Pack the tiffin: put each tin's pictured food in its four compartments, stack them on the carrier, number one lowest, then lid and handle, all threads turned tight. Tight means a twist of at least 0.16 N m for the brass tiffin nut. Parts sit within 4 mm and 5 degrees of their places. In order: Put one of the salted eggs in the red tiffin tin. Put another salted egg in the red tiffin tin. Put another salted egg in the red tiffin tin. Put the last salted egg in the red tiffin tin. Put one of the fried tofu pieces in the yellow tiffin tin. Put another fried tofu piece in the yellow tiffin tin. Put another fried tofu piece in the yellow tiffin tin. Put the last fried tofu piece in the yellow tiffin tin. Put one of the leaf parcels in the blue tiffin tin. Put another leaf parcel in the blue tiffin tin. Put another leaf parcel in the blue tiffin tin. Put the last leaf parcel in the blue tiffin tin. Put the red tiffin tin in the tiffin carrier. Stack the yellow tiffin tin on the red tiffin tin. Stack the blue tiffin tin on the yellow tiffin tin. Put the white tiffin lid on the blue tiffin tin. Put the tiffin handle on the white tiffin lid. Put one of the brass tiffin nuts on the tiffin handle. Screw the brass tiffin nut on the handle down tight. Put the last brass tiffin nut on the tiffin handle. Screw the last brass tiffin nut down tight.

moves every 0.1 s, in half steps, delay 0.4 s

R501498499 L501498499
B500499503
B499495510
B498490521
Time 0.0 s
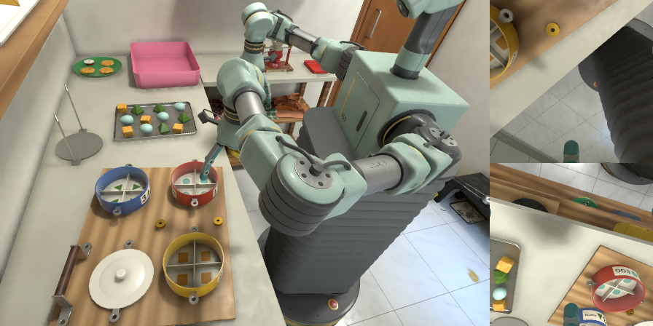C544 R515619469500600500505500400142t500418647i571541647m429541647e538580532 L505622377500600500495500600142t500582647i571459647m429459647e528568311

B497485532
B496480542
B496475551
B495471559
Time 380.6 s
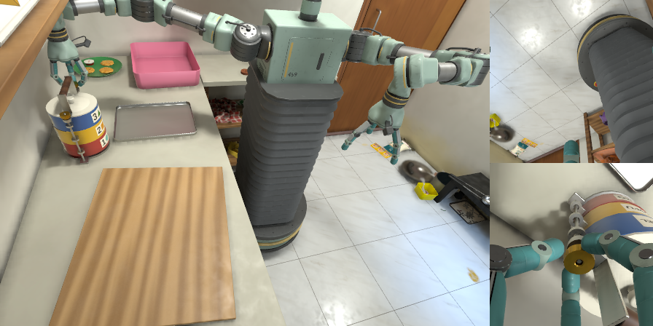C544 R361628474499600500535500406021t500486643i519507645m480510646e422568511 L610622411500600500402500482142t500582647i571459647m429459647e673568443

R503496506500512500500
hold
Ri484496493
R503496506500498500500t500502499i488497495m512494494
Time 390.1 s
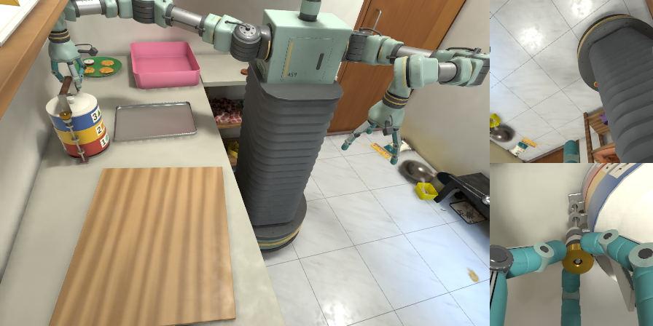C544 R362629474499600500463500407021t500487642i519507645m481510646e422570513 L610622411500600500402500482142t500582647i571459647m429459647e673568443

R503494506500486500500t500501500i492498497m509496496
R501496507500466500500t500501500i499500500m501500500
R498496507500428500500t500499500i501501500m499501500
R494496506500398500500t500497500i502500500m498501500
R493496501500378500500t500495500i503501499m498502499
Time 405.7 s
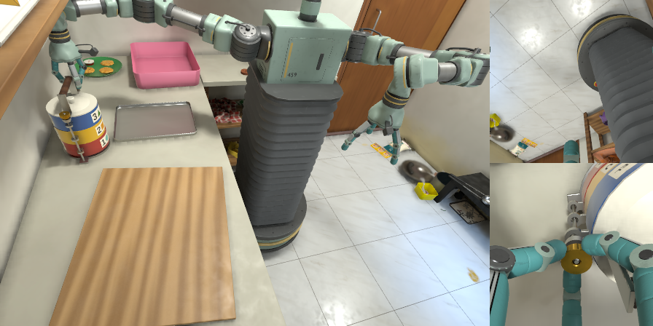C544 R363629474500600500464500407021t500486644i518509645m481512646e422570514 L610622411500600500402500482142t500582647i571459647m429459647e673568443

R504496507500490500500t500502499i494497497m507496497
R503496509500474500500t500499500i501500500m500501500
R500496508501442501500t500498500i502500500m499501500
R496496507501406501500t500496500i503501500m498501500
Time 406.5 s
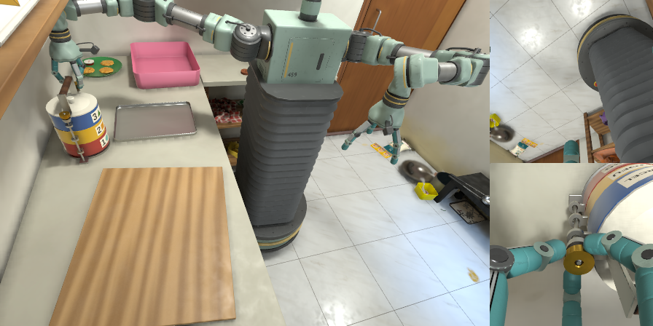C544 R363629475499600500485500401025t500485644i520510646m478513647e422569514 L610622411500600500402500482142t500582647i571459647m429459647e673568443

R497498497500404500500t500494502i501502501m500499500e498498483
R499496501500446500500t500494502
Rt500496501
hold
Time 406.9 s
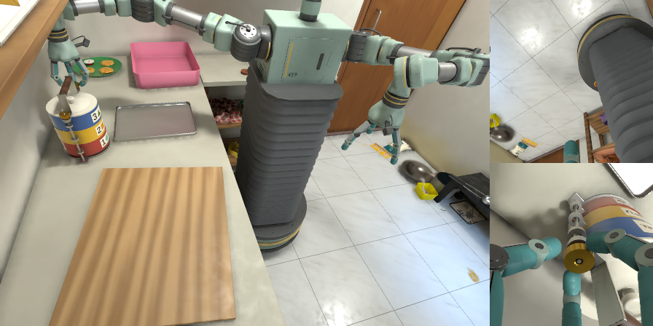C544 R361629474500600500559500420031t500481644i522511646m477514647e422568511 L610622411500600500402500482142t500582647i571459647m429459647e672568443

Rt500498500i501501500
Rt500500501i499500500m501499500
Rt500504500i496498500m504498500
R503496503500502500500t500504500
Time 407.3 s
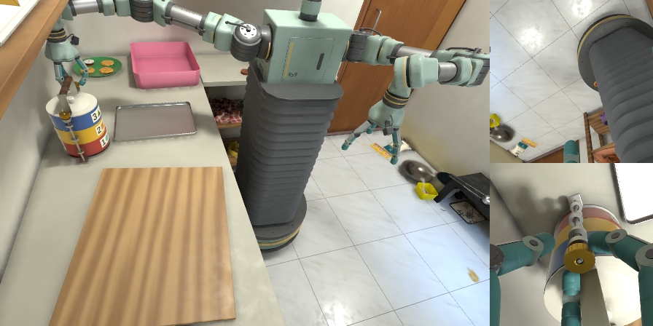C544 R360629474500600500583500444037t500474646i523513646m477513647e422568509 L610622411500600500402500482142t500582647i571459647m429459647e673568443

R503496503500506500500t500505500i496498500m504498500
R503496503500512500500t500501500i498499499m501499499
R504498504500544500500t500503498i494497497m506497497
R507498507500586500500t500507496i488494494m512494494
R511498509499620501500t500511495i483492492m516491492
R511496509499634501500e501512518
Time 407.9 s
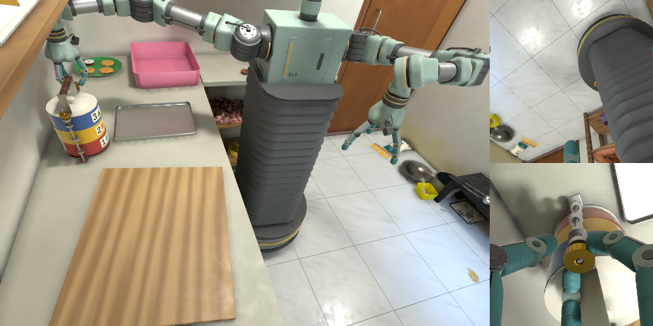C544 R360629474500600500582500443030t500478646i521512647m480511647e422568509 L610622411500600500402500482142t500582647i571459647m429459647e673568443

R511496509500638500500t500504499
R511494506500636500500i486495493
R511494506500604500500
R508494506500558500500
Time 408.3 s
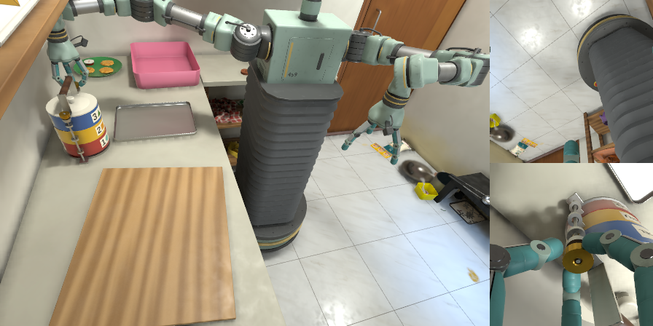C544 R361629474500600500540500409021t500486643i519507645m481510646e422568512 L610622411500600500402500482142t500582647i571459647m429459647e673568443

Rt500503498
Rm516492492
Ri485496493
Rt500502499i487496494m514492493
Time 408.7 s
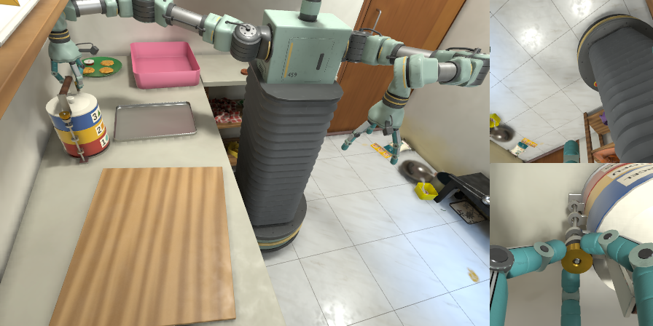C544 R363629474499600500467500405021t500486643i518507645m481510646e422569514 L610622411500600500402500482142t500582647i571459647m429459647e673568443

R504496507500488500500t500501500i494498498m507496498
R503496506500474500500t500499500i501500500m499500500
R501496507500440500500t500498500i502501500m499501500
R496496507500406500500t500497500i503501499m498502499
R493496504500382500500t500496500m498502499e496496482
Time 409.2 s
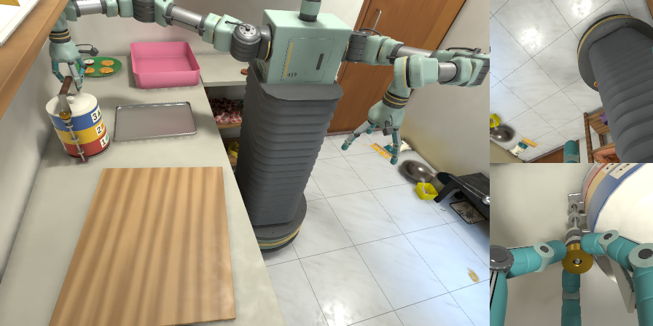C544 R363629474499600500463500407021t500487643i518507645m481511646e422569514 L610622411500600500402500482142t500582647i571459647m429459647e673568443

R490498498500374500500i502501500e495500477
R492498494500372500500e496502479
R494498494500372500500t500497502i501501501m500500501e496498479
R497496497500402500500t500494503i501502501
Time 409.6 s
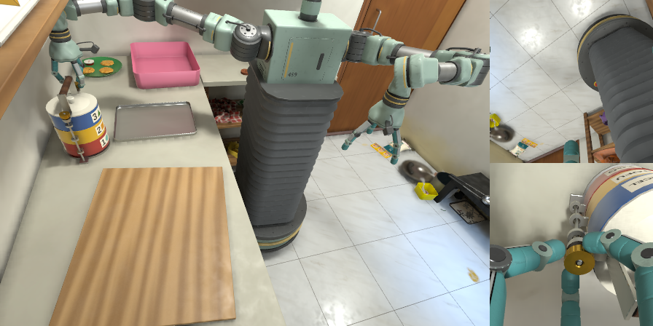C544 R362629475499600500494500400026t500485643i520508645m478512646e422568513 L610622411500600500402500482142t500582647i571459647m429459647e673568443

R500496500500446500500t500493503i501503501m500500501
Ri501503501
Rt500497501
hold
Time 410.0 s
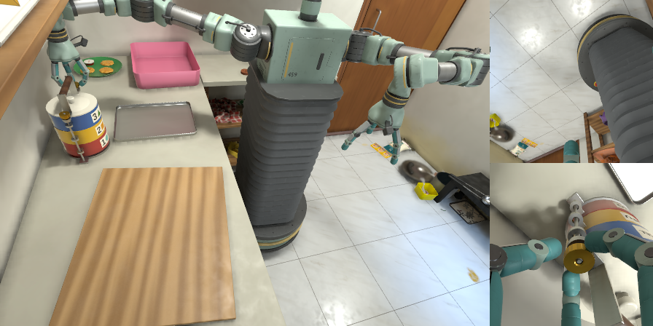C544 R360629474500600500574500432031t500480644i522510645m477513646e422568509 L610622411500600500402500482142t500582647i571459647m429459647e672568443

Rt500500501i499500500m502500500
Rt500504500i496498500m504498500
R503496503500502500500t500505500m504498500
R503496503500506500500t500505500i496498500m504497500
R501496504500512500500t500501499i498499499m501499499
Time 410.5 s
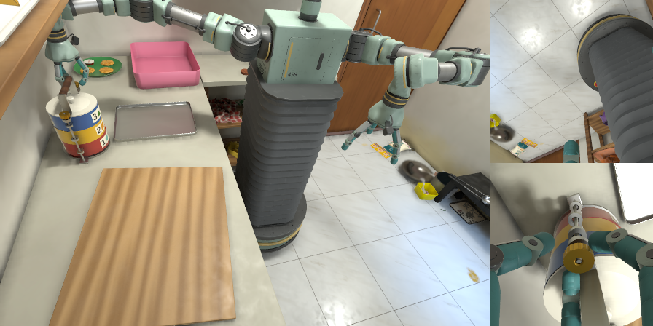C544 R360629474500600500583500444037t500474646i523513646m477513647e422567509 L610622411500600500402500482142t500582647i571459647m429459647e673568443

R503498506500544500500t500503498i494497497m506497497
R507498507500586500500t500507496i488494494m512494494
R511498509499620501500t500511495i484491492m516491492e500508517
R511496509499634501500e501510518
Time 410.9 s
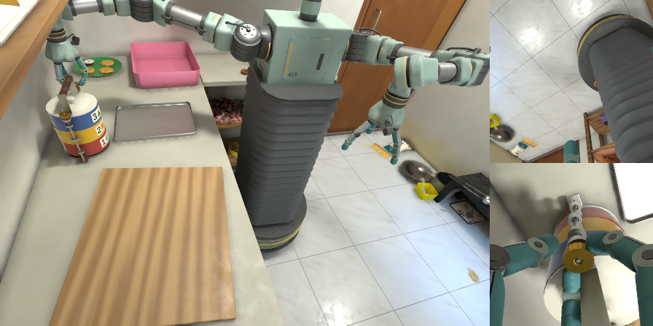C544 R360629474500600500581500442029t500479647i521511647m480511647e422567509 L610622411500600500402500482142t500582647i571459647m429459647e673568443

R511496509500638500500t500504498i485495493e502510514
R513494507500636500500t500503499e498510510
R511494506500604500500i485497494
R508494506500558500500m516491492
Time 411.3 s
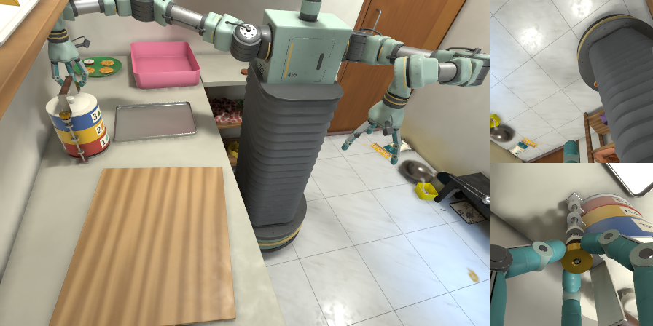C544 R362629474500600500530500405021t500486643i519507645m481511646e422568512 L610622411500600500402500482142t500582647i571459647m429459647e673568443

hold
Ri485496493
hold
Ri487496494m514492493
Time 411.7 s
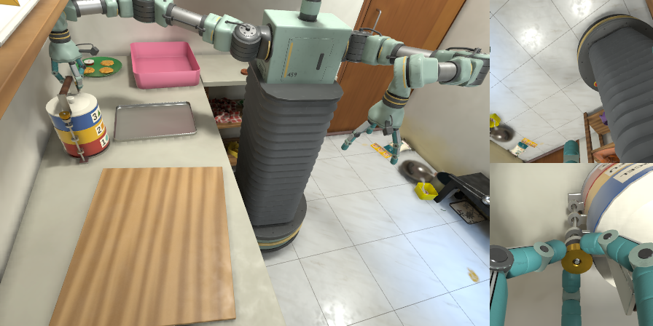C544 R363629474499600500467499406021t500486643i518507645m481511646e422570514 L610622411500600500402500482142t500582647i571459647m429459647e673568443

R504496507500488500500t500501499i494498497m507496497
R503496506500474500500t500499500i501500500m499500500
R500496506500440500500t500498500i501501500m499501500
R497496506500406500500t500497501i502501500m498501500
R493496504500382500500t500496501i503501500m498502500
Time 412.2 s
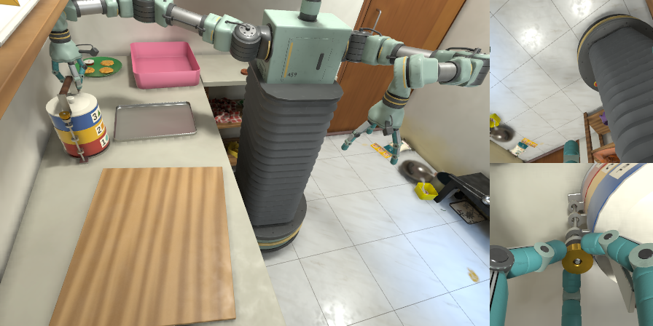C544 R363629474499600500465500406021t500487643i519508645m481511646e422570514 L610622411500600500402500482142t500582647i571459647m429459647e673568443

R492498500500374500500t500497500i502501500e495498477
R493498496500372500500
R494498494501372501500t500496501i501501500
R496496496501402501500t500494502i501502500
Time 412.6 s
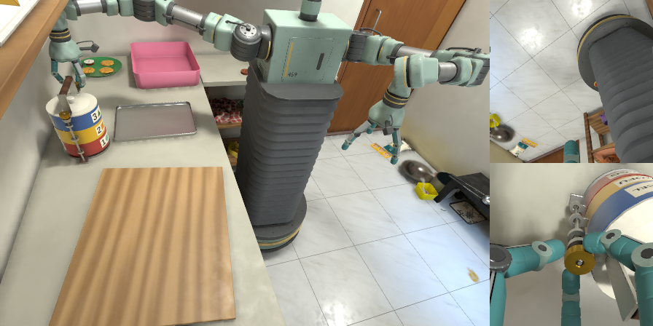C544 R362629475499600500504500400026t500484643i520509646m478512646e422569513 L610622411500600500402500482142t500582647i571459647m429459647e673568443

R499496501500446500500t500493503i501503501
Rt500495502i501503501
Rt500497501
hold
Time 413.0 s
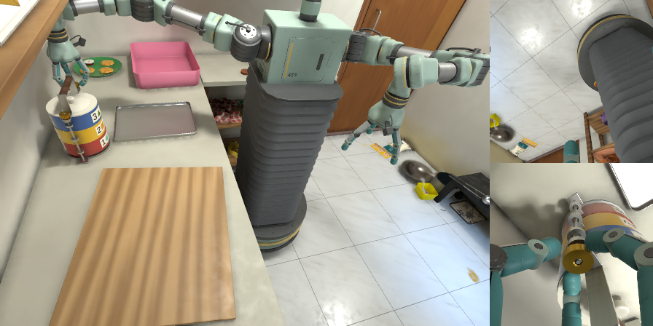C544 R360629474499600500574500432031t500480644i522510646m477514646e422567510 L610622411500600500402500482142t500582647i571459647m429459647e672568443

R501496501t500500501i499500500m501499500
Rt500504500i496498500m504498500
R501496501500502500500t500504500
R503498503500506500500t500505500i496498500m504498500
R503498503500512500500t500504500i499500500m504497500
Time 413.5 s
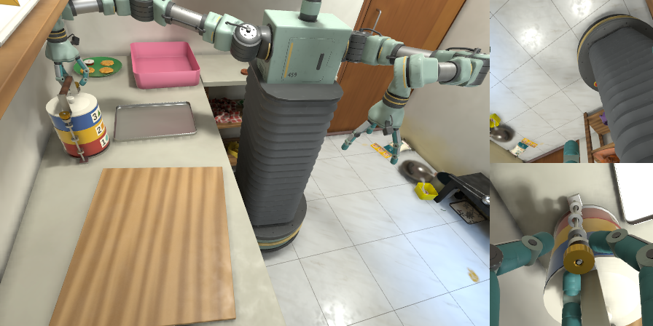C544 R360629474500600500583500444037t500474646i523513647m477514646e422567509 L610622411500600500402500482142t500582647i571459647m429459647e673568443

R506498506500544500500t500502499i496498498m503498498
R507496507500586500500t500505498i490495496m508495496e501508510
R510496510500620500500t500508496i485492493m514492493e501510516
R511496509499634501500t500509495i484492492m515491492e498514518
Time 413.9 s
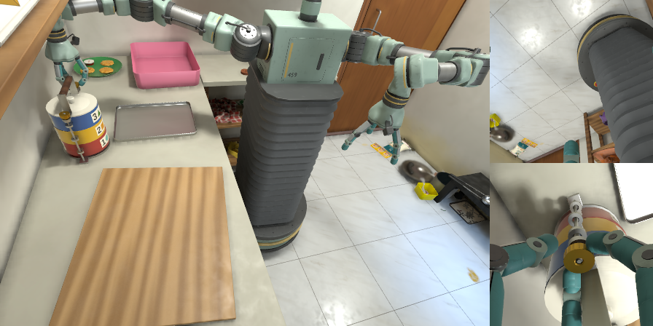C544 R360629474500600500581500441029t500479646i521511647m480512647e422567509 L610622411500600500402500482142t500582647i571459647m429459647e673568443

R511496509501638501500
R511496506500636500500t500503498m515491492
R511494506500604500500
R508494506500558500500i486496493m515490492
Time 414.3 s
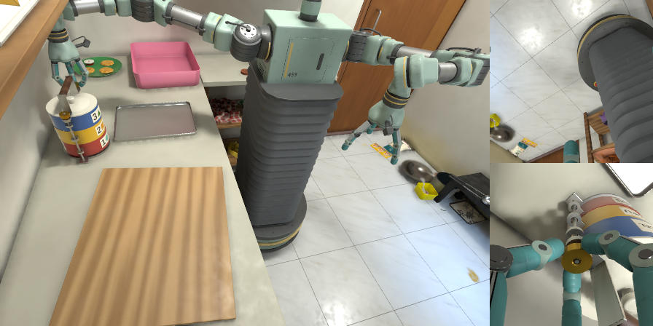C544 R361629474500600500540500408022t500485644i518507646m481512646e422568511 L610622411500600500402500482142t500582647i571459647m429459647e673568443

hold
hold
Ri485496493m516490492
hold
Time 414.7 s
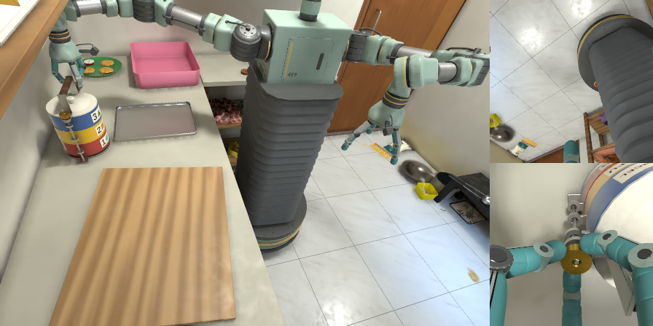C544 R363629474499600500465500406021t500486643i518507645m481512646e422569514 L610622411500600500402500482142t500582647i571459647m429459647e673568443

hold
Ri485497493
R504494507500494500500t500501500i491498497m510494496
R503496509500480500500t500501500i498499500m502499500
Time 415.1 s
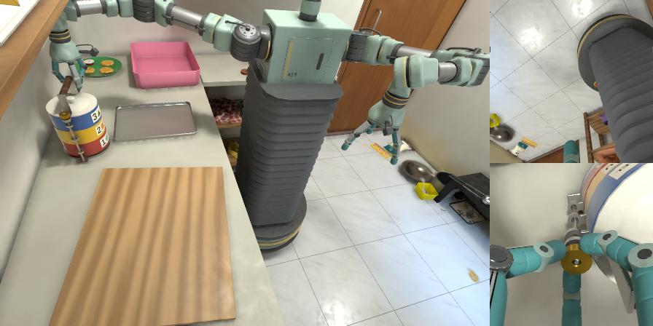C544 R363629474500600500463500407021t500486643i518507645m481512646e422569514 L610622411500600500402500482142t500582647i571459647m429459647e673568443

R500496508500456500500t500499500i501500500m499501500
R497496508500420500500t500497500i502500500m498501500
R493496504500390500500t500496500i503501499m498501499e498498483
R492498500500374500500i502501499e496500479
R493498496500370500500t500498500
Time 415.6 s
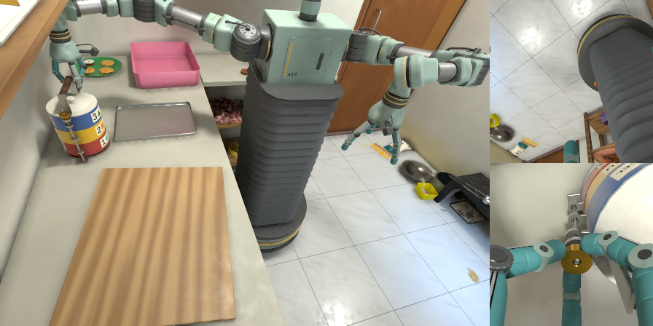C544 R363629475500600500469500405023t500486643i518508646m480512647e422569514 L610622411500600500402500482142t500582647i571459647m429459647e673568443

R493498496501370501500t500497501i501502500
R496496496501388501500t500494502i502503501
R497496500500430500500t500493503m500500501
R501496501500470500500i501502501
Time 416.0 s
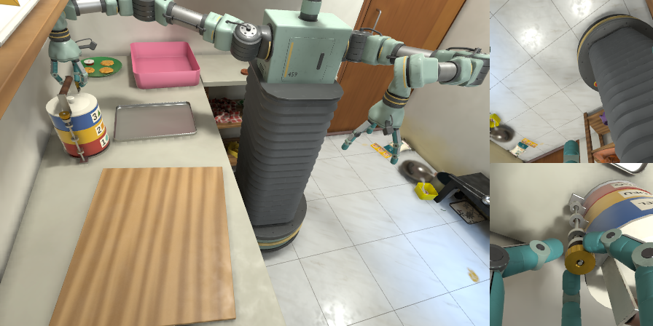C544 R361629475500600500535500406028t500482643i521509645m477513646e422568511 L610622411500600500402500482142t500582647i571459647m429459647e672568443

Rt500497502i501502501
hold
Rt500499500
Rt500505500i496498500m505497500
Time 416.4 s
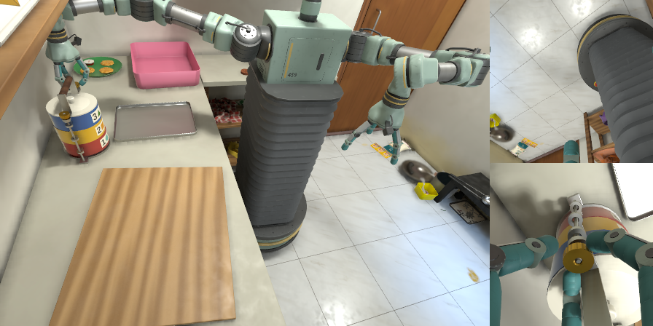C544 R360629474500600500582500443035t500476645i523511646m477514646e422567509 L610622411500600500402500482142t500582647i571459647m429459647e673568443

hold
R501496504500504500500i495498500m505497500
R501498504500508500500t500501500i499500500m502499499
R503498506500528500500t500503499i494497498m507497497
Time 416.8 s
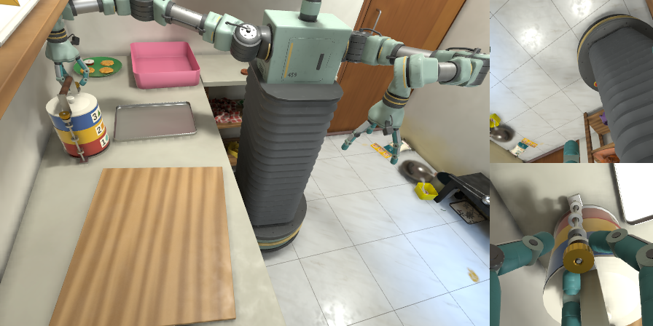C544 R360629474500600500583500444037t500474646i523513647m477513647e422567509 L610622411500600500402500482142t500582647i571459647m429459647e673568443

R506498506499570501500t500508496i489494494m512493493e497512508
R508496509499608501500t500512494i483491491m517490491
R511496509499630501500i484493492
R511496509500636500500t500505498
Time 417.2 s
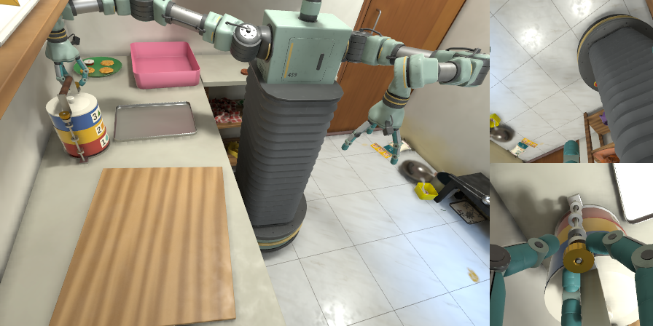C544 R360629474500600500579500439028t500479646i520511647m480511647e422567509 L610622411500600500402500482142t500582647i571459647m429459647e673568443

R513494507500638500500
R511494506500622500500m517490491e500510506
R510494504500578500500e498514504
Re500508500
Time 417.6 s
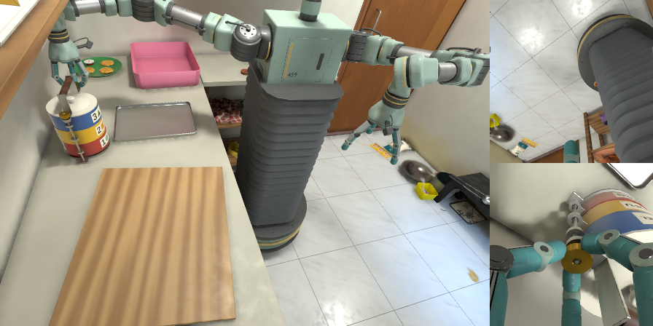C544 R362629474499600500529500404021t500486643i519507645m481511646e422568512 L610622411500600500402500482142t500582647i571459647m429459647e673568443

R506494506i485496493m517491491
hold
hold
R504496507499484499500t500502499i491497496m510494495
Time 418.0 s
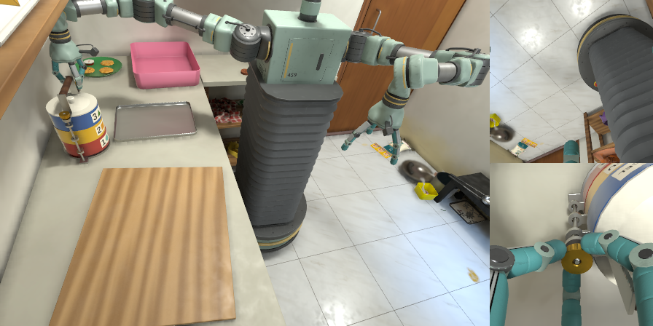C544 R363629474499600500464500407021t500486643i519507645m481511646e422570514 L610622411500600500402500482142t500582647i571459647m429459647e673568443

R501496507499466499500t500501500i498499500m502499500
R498494507500430500500t500499500i501500500m499501500
R496496507501398501500t500497500i502500500m499501500
R494496503500376500500t500495500i503501499m498502499
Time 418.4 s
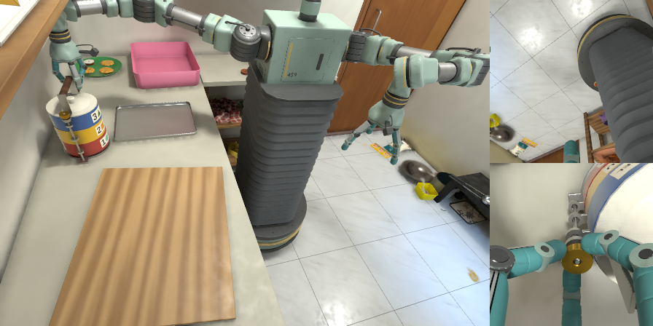C544 R363629474499600500464500407021t500486643i518508645m481511646e422570514 L610622411500600500402500482142t500582647i571459647m429459647e673568443

R493498498500372500500m498502499e495500480
R492498494500372500500t500497500m499502499
R494498494500378500500
R497496497500416500500t500496501i500502500
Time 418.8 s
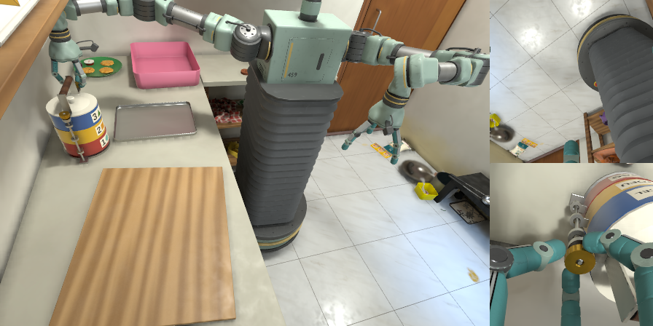C544 R362629476499600500519500402027t500484643i521509646m478512647e422568513 L610622411500600500402500482142t500582647i571459647m429459647e673568443

R500496503500458500500t500494502i501503501m500500501
Rt500494502
Rt500496502i501502501
hold
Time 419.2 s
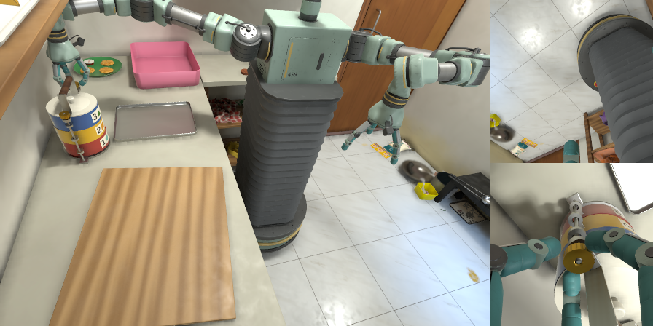C544 R360629474500600500577500436031t500481644i522510645m477514646e422568510 L610622411500600500402500482142t500582647i571459647m429459647e672568443

Rt500502501i497499501m504498500
Rt500504501m505497500
R501496501500502500500t500505500i496498500
R503496503500506500500t500502500m501499500
R503496503500518500500t500503499i495498498m505497498
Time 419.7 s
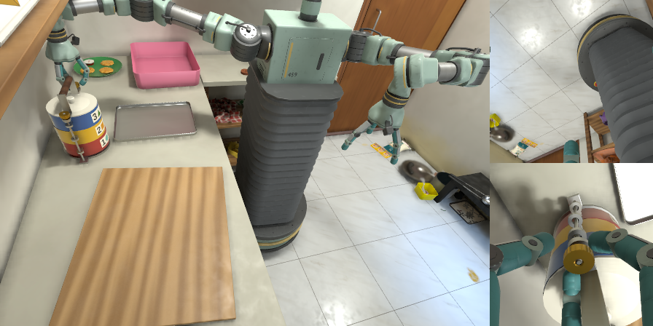C544 R360629474500600500583500444037t500474646i523513646m477514647e422567509 L610622411500600500402500482142t500582647i571459647m429459647e673568443

R506498506499558501500t500506497i489495495m511494495
R508498509499598501500t500511494i484492491m517491491e500508514
R511496509500628500500i484492492m516491491e501512516
R511496509500636500500
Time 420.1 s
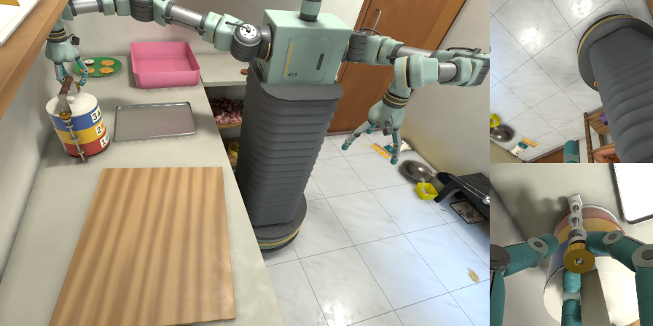C544 R360629474500600500581500442030t500479647i521511647m479512647e422567509 L610622411500600500402500482142t500582647i571459647m429459647e673568443

R511494506500638500500t500503499
R513494505500630500500i485496493
R511494506500590500500
hold
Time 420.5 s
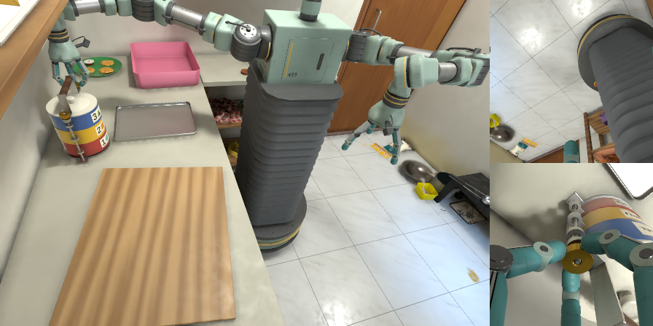C544 R361629475500600500544500410021t500486643i519507645m481510646e422568512 L610622411500600500402500482142t500582647i571459647m429459647e673568443

R506494506500512500500
hold
hold
R503494506500484500500t500502499i489497495m513494494
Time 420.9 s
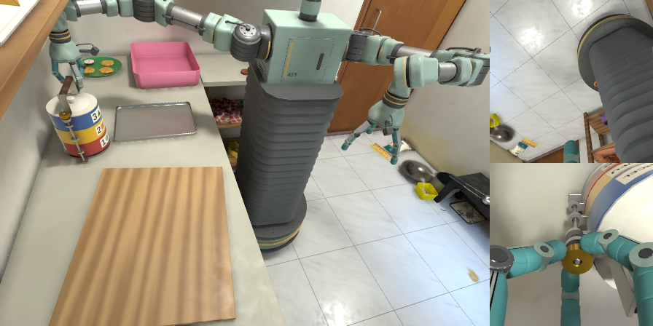C544 R363629475499600500468500405021t500487643i519507645m481510646e422569514 L610622411500600500402500482142t500582647i571459647m429459647e673568443

R503494506500464500500t500501500i496499499m504498499
R498496507500428500500t500499500i501500500m499500500
R497496506500398500500t500498500i502500500m498502500e495502486
R493496501500378500500t500496500i503501499m498502499
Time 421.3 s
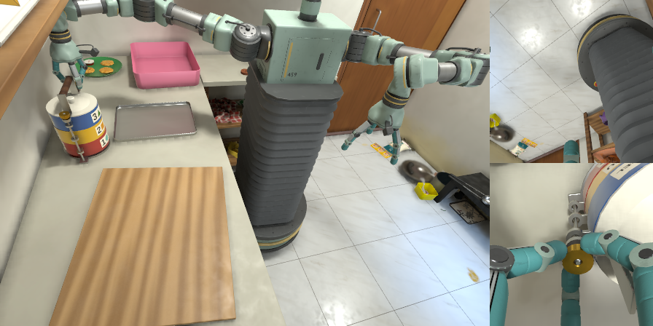C544 R363629475499600500463500407020t500487643i518507645m481510646e422569514 L610622411500600500402500482142t500582647i571459647m429459647e673568443

R492496497500372500500t500496500m499503499
R492498497500372500500i501501500
R493498496501378501500
R497498497500416500500t500495502i501502501m500500501
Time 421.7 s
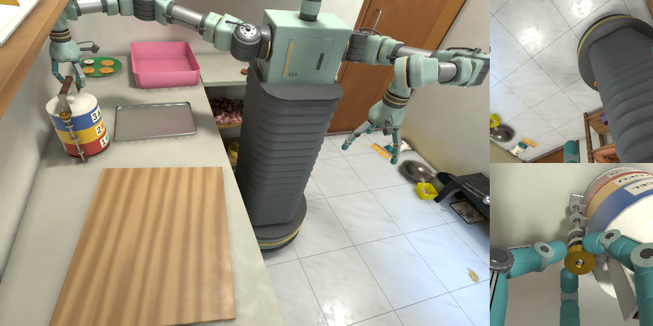C544 R362629476499600500500500400024t500486643i520508645m478510647e422568514 L610622411500600500402500482142t500582647i571459647m429459647e673568443

R500496500500458500500t500493503i501503501m500500501
Rt500493503
Ri501503501m500501500
Rt500497501i501502501
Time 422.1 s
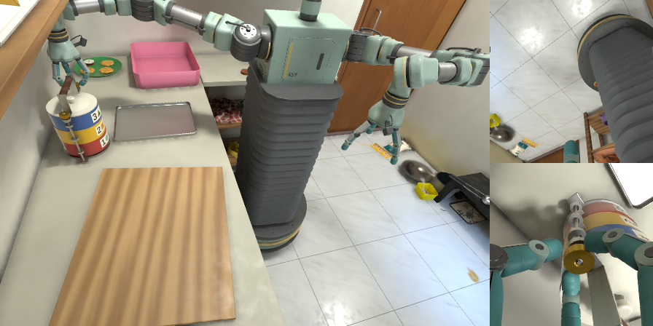C544 R360629474500600500576500435029t500482643i522509645m477513646e422567509 L610622411500600500402500482142t500582647i571459647m429459647e672568443

Rt500503501i498500501m504498500
Ri496498500
R503496503500502500500t500505500i496498500
R503496503500506500500t500504500i496498500m504498500
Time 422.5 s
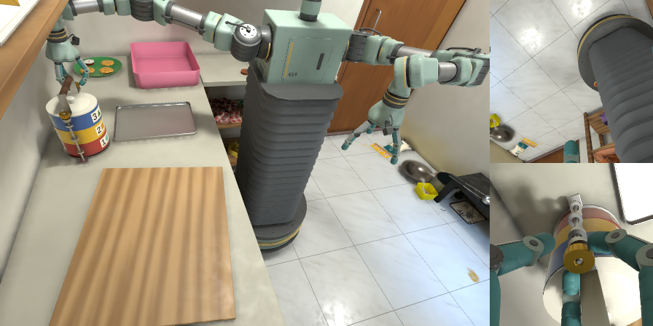C544 R360629474500600500583500444036t500475646i523513646m477513646e422567509 L610622411500600500402500482142t500582647i571459647m429459647e673568443

R504496504500518500500t500503498i496498498m504497498
R506498506500556500500t500506497i490495495m510494495e500510506
R508498509500598500500t500510495i485492492m515491492e500512511
R510496510500628500500m516491492e500514514
R510496510500636500500i485494493
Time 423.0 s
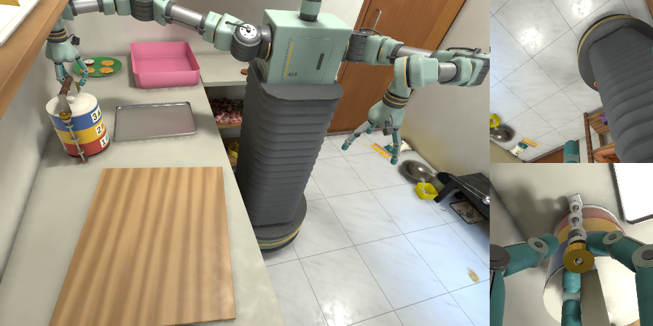C544 R360629474500600500581500442028t500480647i520511647m480512647e422567509 L610622411500600500402500482142t500582647i571459647m429459647e673568443

R513496507500638500500m517492492
R514494506500630500500
R511494506500590500500i485496493
R507494504500544500500
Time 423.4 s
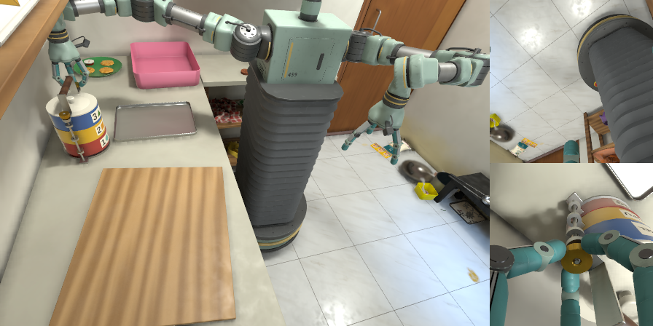C544 R362629475500600500534500406021t500487643i519508645m481510646e422569512 L610622411500600500402500482142t500582647i571459647m429459647e673568443

R506494506500512500500
hold
Rt500502499
hold
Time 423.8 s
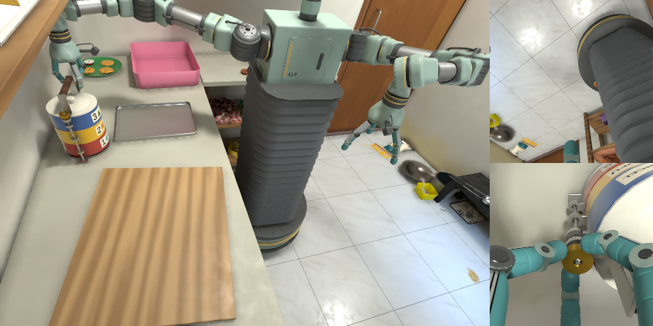C544 R363629475499600500469500405020t500487643i518507645m481510646e422569514 L610622411500600500402500482142t500582647i571459647m429459647e673568443

R504496504500498500500i488497495m513494494
R503496506500484500500t500501500i496499499m505498499
R503496506500464500500t500499500i501500500m499500500
R498496507500430500500t500498500i502501500m498501500
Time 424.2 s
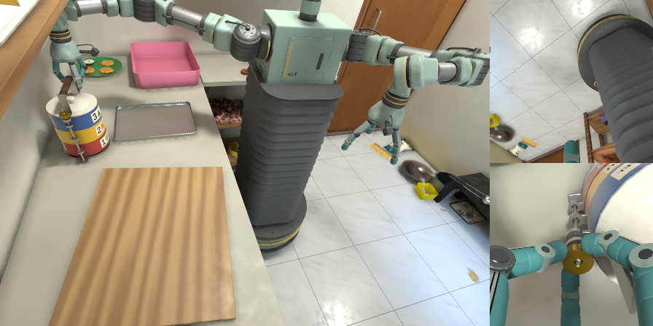C544 R363629475499600500463499407020t500487643i518508645m481510646e422569514 L610622411500600500402500482142t500582647i571459647m429459647e673568443

R496496504501398499500t500496500i503501499m498502499e498496480
R492498500501378499500t500495500i503502499m498502499
R492498497500372500500i502501500
R492496497500372500500
